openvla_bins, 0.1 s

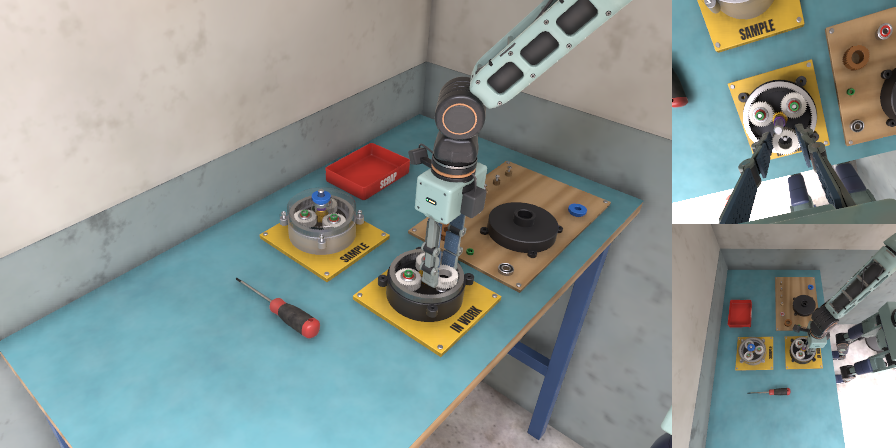R 170 68 959, 1 80 60, 70 -44 57, 40. Base. Camera 1583, -1 -80 -60

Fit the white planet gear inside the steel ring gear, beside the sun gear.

128 131 130 128 128 128 57 128 128 128
